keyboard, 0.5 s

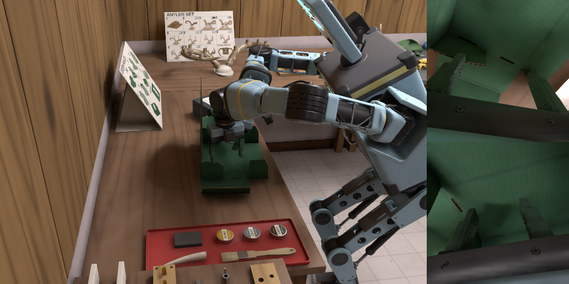R 85 745 1333, -31 95 -1, 1 0 -100, 58. L 50 707 1172, 7 100 0, 95 -6 31, 87. Base. Camera 791, 0 49 87, 100 -1 0

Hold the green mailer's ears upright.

R> d63 r51 w56 j15 x14
